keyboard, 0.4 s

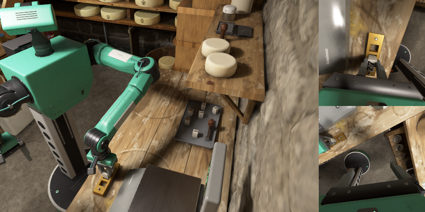R -468 616 396, 0 100 0, -55 0 -83, 110. L -230 849 540, 0 100 0, -95 0 32, 25. Base. Camera 908, 0 66 75, 100 0 0

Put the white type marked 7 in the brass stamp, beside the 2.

L> f10 x25
